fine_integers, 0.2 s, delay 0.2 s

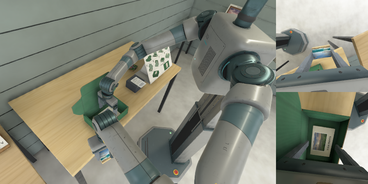R 583 27 67, 1 0 -100, -79 61 0, 117. L 533 349 212, 0 0 -100, 82 58 0, 74. Base. Camera 483 604 910, -9 -68 -73, -99 -2 14
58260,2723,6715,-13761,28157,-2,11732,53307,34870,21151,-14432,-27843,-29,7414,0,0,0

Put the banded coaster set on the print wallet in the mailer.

53051,-1691,14550,-13791,28221,35,11732,53279,34843,21197,-14429,-27841,-57,6312,6,-12,3
